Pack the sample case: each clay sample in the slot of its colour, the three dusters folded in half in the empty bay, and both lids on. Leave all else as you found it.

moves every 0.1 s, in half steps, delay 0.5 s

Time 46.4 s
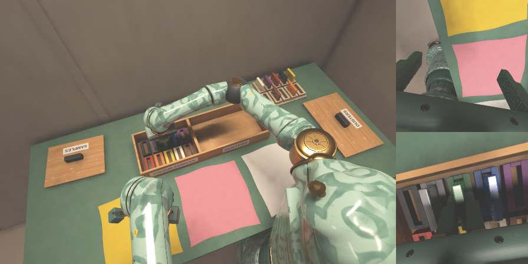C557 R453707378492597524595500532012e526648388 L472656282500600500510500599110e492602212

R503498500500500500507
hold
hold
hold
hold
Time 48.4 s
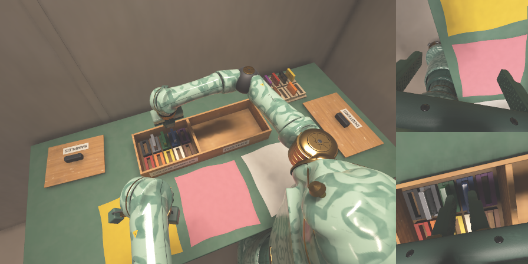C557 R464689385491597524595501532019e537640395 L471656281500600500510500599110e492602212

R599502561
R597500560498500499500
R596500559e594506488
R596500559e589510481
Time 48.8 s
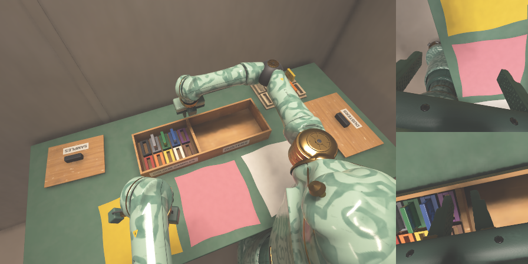C557 R484689397491597524595500533026e559641402 L471656281500600500510500599110e492602212

R595500560
R596500562
R596500559
R596500559e565512469
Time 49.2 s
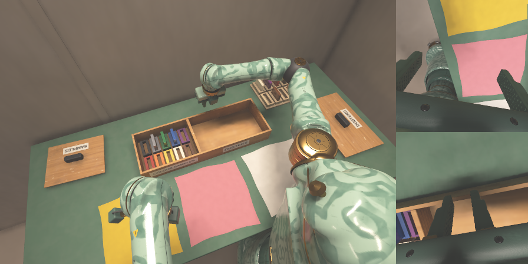C557 R504689411491597524594500533026e581640402 L472656281500600500510500599110e492602212

R596500559e555516469
R596500559498502499500e550516470
R595498560e539516474
R595498560e532520477
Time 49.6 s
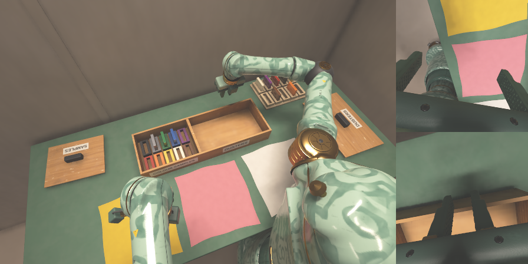C557 R524689424491597523594501533026e600642397 L472656281500600500510500599110e492602212

R596500559501500498500
R594500558
R585500553e514514488
R577502547e508514493
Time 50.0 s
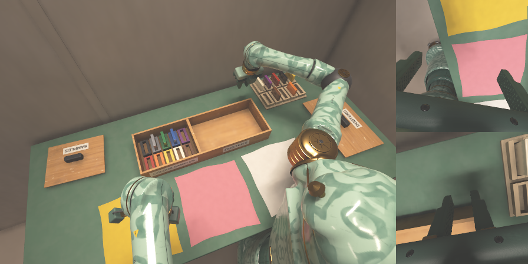C557 R544690436492597523595500533026e613645391 L472656281500600500511500599110e492602212

R558516536e504516495
R538528523e500520497
R516530512
R504522505
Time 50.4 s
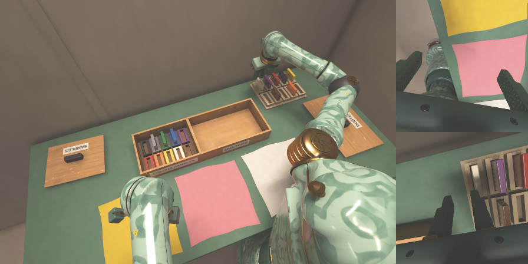C557 R564690449492597523595500533026e619648386 L472656282500600500510500599110e492602212

R500512500
hold
hold
hold
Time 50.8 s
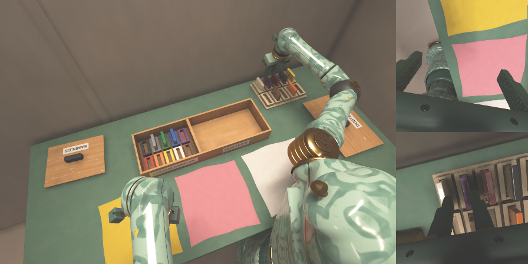C557 R577693457492597523595500533026e620652385 L472656282500600500510500599110e492602212

hold
R501508498
R501518498
R501528498
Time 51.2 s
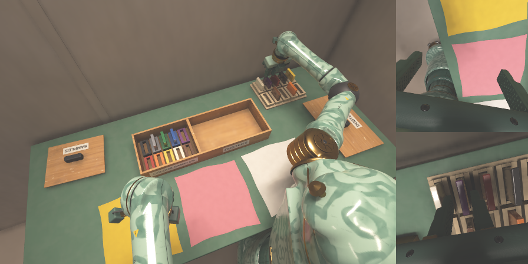C557 R577696458492597523595500532026e620654384 L472656281500600500510500599110e492602212

R500532500
R500534500e500520497
R501534498499500502500e498520496
R501528498e497516498
R501518498
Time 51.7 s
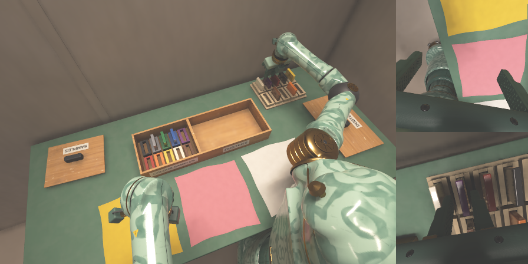C557 R577698458492597524595500532026e620654384 L472656281500600500510500599110e492602212

R500508500
hold
hold
hold
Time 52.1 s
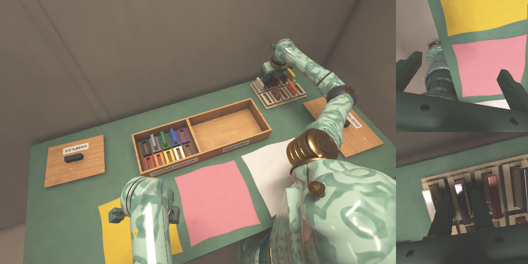C557 R577705458492597523595500532026e620658384 L472656282500600500511500599110e492602212

hold
R501498498500500500497
hold
R500498500500500500497
